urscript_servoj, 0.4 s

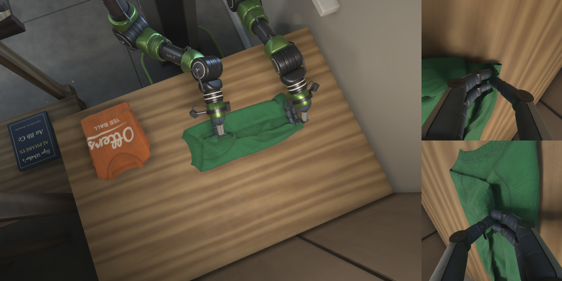R joints -28 1 112 -43 -60 -136, 577 -77 46, 46 -8 -88, -86 19 -47, 0, tips 0 -5 146, 12 7 147, -12 5 147. L joints -5 7 105 -10 -46 -165, 656 189 36, 44 -2 -90, 89 11 43, 0, tips 0 4 146, 12 -8 147, -12 -7 147. Torso joints 542. Base. Camera 754 -197 973, -18 8 -98, 44 90 0
servoj([-0.4880, 0.0212, 1.9587, -0.7555, -1.0419, -2.3757]) # right
rq_move(255) # right
set_thumb([0.000, -0.005, 0.146]) # right
set_index([0.012, 0.007, 0.147]) # right
set_middle([-0.012, 0.005, 0.147]) # right
servoj([-0.0825, 0.1181, 1.8305, -0.1791, -0.8093, -2.8802]) # left
rq_move(255) # left
set_thumb([0.000, 0.004, 0.146]) # left
set_index([0.012, -0.008, 0.147]) # left
set_middle([-0.012, -0.007, 0.147]) # left
set_torso([0.542])
set_base([0.000, 0.000, 0.0000])

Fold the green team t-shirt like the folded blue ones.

servoj([-0.4854, 0.0241, 1.9521, -0.7547, -1.0374, -2.3747]) # right
set_thumb([0.000, 0.021, 0.131]) # right
set_index([0.012, -0.014, 0.137]) # right
set_middle([-0.012, -0.013, 0.137]) # right
servoj([-0.0829, 0.1178, 1.8306, -0.1796, -0.8082, -2.8801]) # left
set_thumb([0.000, -0.021, 0.131]) # left
set_index([0.012, 0.012, 0.137]) # left
set_middle([-0.012, 0.013, 0.137]) # left
set_base([0.000, 0.000, 0.0002])
